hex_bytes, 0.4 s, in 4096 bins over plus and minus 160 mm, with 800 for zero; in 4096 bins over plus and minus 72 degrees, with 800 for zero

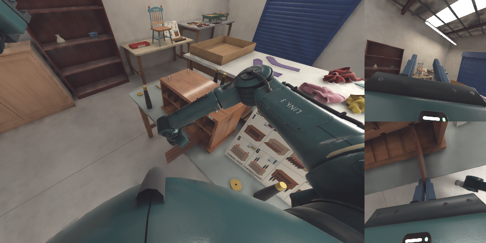R 10 529 348, 34 90 27, 62 0 -79, 5. L -346 -18 356, -8 -45 89, 100 0 9, 42. Base. Head -11 47. Camera 649, 0 73 68, 100 0 0

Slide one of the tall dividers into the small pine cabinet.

85F80383B8037F37F5FF98008008008008008009E7800800800800800
